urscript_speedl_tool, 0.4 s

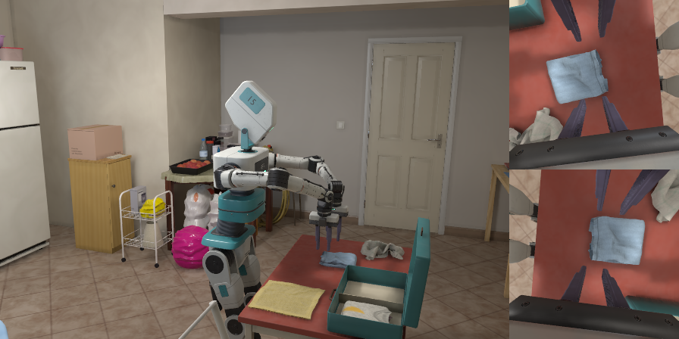R 324 792 1996, 2 100 6, 94 1 -35, 39. L 393 796 2134, -2 100 -6, -93 0 37, 40. Base. Camera 895, 0 21 98, 100 0 0

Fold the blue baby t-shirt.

speedl(in_tool([0.006, 0.003, 0.003, 0.00, 0.00, 0.00]), a=5) # right
rq_move(178) # right
speedl(in_tool([-0.003, 0.002, 0.000, -0.01, 0.00, -0.04]), a=5) # left
rq_move(175) # left
set_base([0.000, 0.000, 0.000])
